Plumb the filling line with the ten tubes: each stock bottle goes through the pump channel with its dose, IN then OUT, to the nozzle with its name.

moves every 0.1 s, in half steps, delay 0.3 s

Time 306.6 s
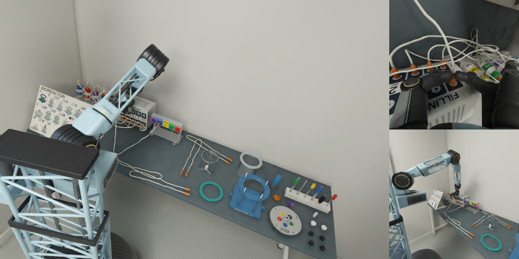C538 R416769619463589525417456533001t500485659i530617663m500510662r470614665e474626526

Ri500497502m500484490r500497502
R508498511t500509494i500499501m500486491r500499500
R504500501t500503496i500503497m500494494r500505496
R501500496500500502500t500497498i500507494m500504497r500511492
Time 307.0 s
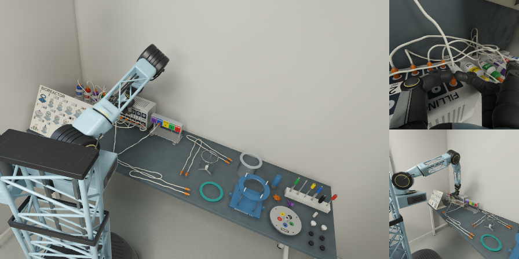C538 R416769619463589526417456533001t500486659i530618663m500510662r470614666e474626526

R501498496t500494499i500508493m500507498r500512491
R501496496t500494500i500506495m500508499
Rm500506500
Rt500498500m500502500
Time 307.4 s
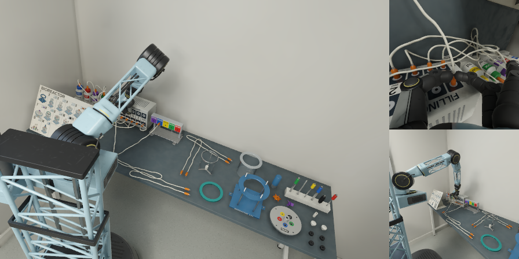C538 R416769618462589526417455533003t500485658i530619662m500511661r470617663e474626525

hold
Rm500499500
R503490495
R508474489500500498500
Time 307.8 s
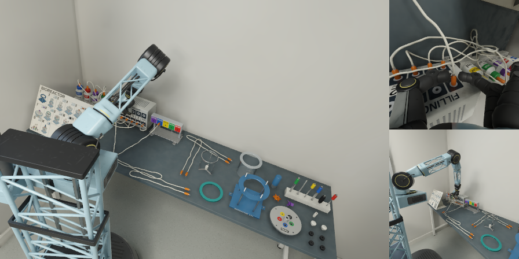C538 R417769618462589526417455533015t500480658i530624657m500519660r470624658e475626525

R518458475
R526452459500498498500
R535456442
R542466422500496498500t500501500
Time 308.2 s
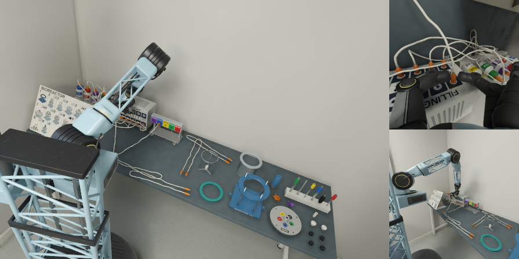C538 R418765616463589526417455533015t500480658i530624657m500518660r470624658e475623524

R535460415501490496500
R517440420502478489500
R502422427501470484500
R493416430501466482500
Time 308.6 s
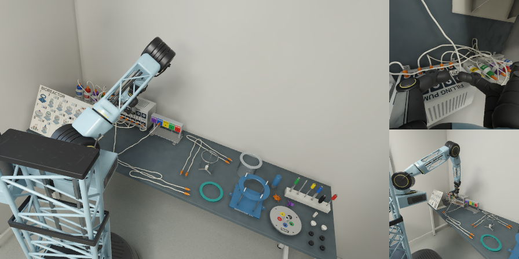C538 R425757602464590526415457531015t500480658i530624657m500518660r470624658e480612513

R494422426501464482500
R493432420499460482500
R493456410499454480500
R492488402499450480500
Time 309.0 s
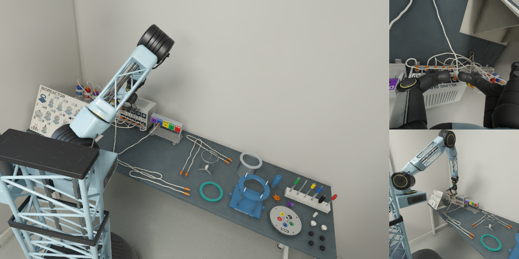C538 R426741586469593521406467510014t500480657i530624657m500518660r470624658e478596499

R493524406497452480500
R493558418495456485500
R493580430496462487500
R495586434496466488500
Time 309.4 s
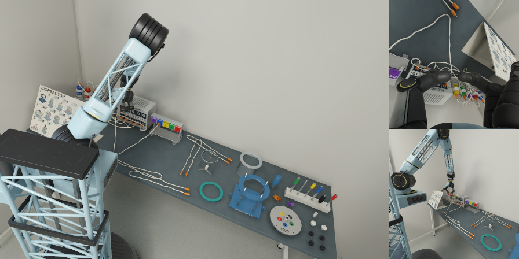C538 R425734566478597513404481478014t500480657i530624657m500518660r470624658e472583487

R495584434496466488500
R495586434496466488500
R496582438496468488500
R497574442494470491500
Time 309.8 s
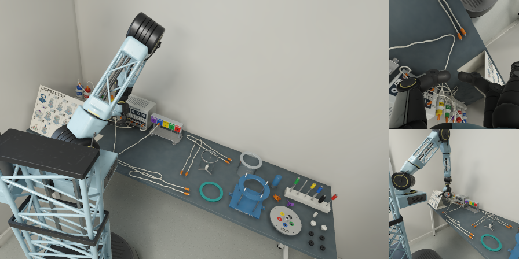C538 R424751551485599505413489453014t500480657i530624657m500518660r470624658e468585493

R495566446494472491500e449530559
R498562452495476493500e441530558
R497556458497478494500e428526556
R496548464497482494500
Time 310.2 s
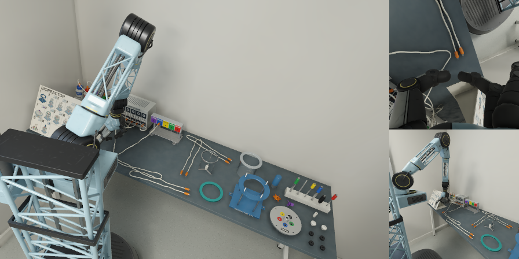C538 R423766539490600500424492435014t500480657i530624657m500518660r470624658e459591506

R497540472497488494500
R500524486497494496500
R501508496
hold
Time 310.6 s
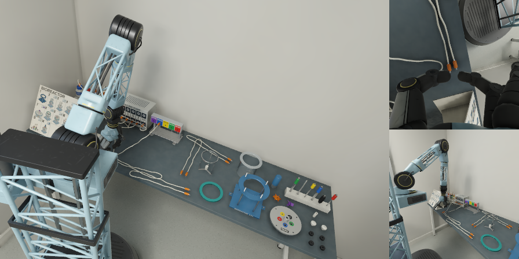C538 R423779529495600495436493423014t500481657i530624657m500518660r470624658e445597518

R500500500
hold
R500514500500498500500
R502530498
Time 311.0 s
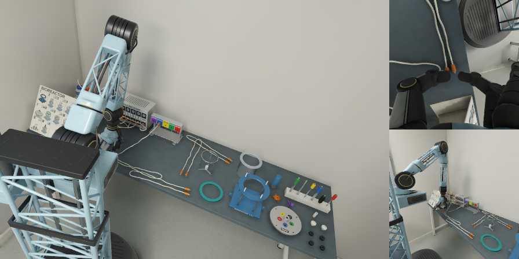C538 R423782528496600495438493422014t500481657i530624657m500518660r470624658e439599521

R497544496
R498550498e402544544
R502548498e409548541
R502542500e426544532
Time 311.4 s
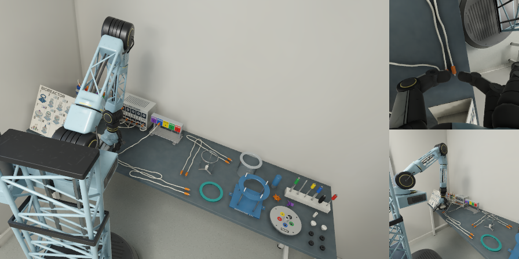C538 R423785528496600494438493421014t500481657i530624657m500518660r470624658e435601524

R500534500502498500500e443538525
R500526500e458530519
R502518500t500504500m500496500
R500512500
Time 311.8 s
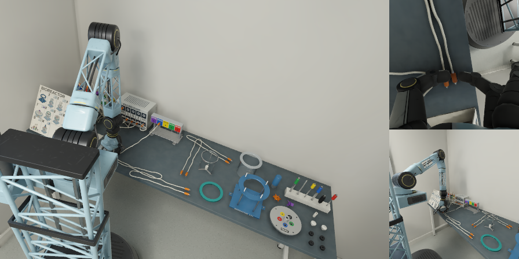C538 R422796527496600494438493421014t500481657i530624657m500518660r470624658e418611533

R500508498t500504501m500496501
Rt500499501m500496500
R497508496t500497501m500495500
R497508496498500500500m500495500
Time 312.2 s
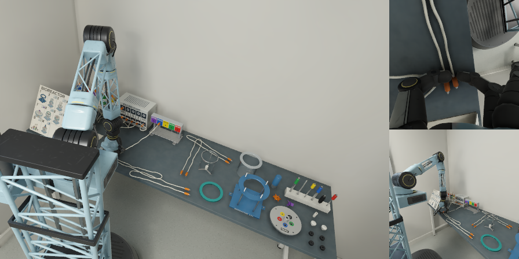C538 R423799528496600495439494421008t500483657i530624657m500515660r470624658e412615536

Rt500497502m500495500
Rm500495500
Rm500495500
Rm500495500
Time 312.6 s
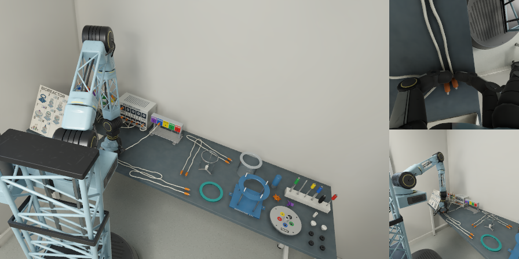C538 R423799528496600495439494421003t500483655i530624657m500510660r470624658e411616536

Rt500501502i500499501m500497498r500501499
Rt500503501i500495504m500495497r500498501
Ri500493506r500497503
R498496498m500495497
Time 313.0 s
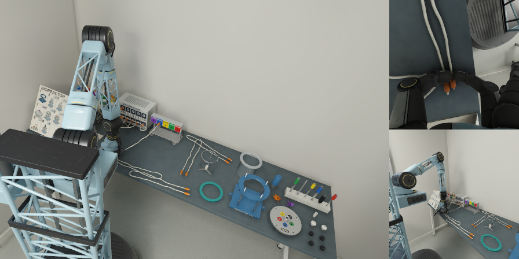C538 R423799528496600495439494421000t500483656i530624657m500506661r470624658e411616536

R498480500500500500500
R498462500m500495497
R498446500t500503499m500494497
R502456500500498500500t500504498
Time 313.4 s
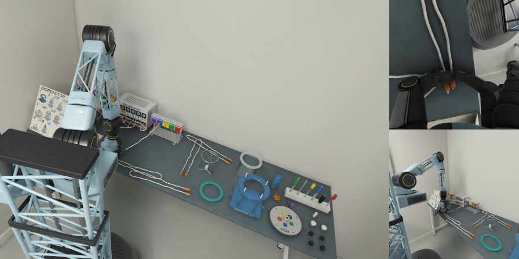C538 R423799528496600495439494421000t500484657i530619662m500506660r470620662e412615536

R502480500t500505498i500499501m500493496
R498498498500500500500i500498501m500492496r500499501
Rt500506498i500498502m500491495
Rt500506497i500498501m500490494
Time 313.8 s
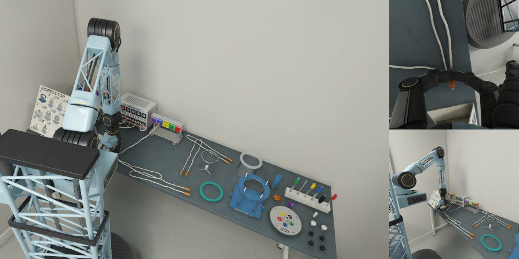C538 R423789528497600496439495421000t500484657i530617663m500505660r470620661e419605529

Rt500507496i500498501m500489493r500499501
Rt500508496i500500499m500488493r500499501
Ri500499501m500487492
R503492504500502500500
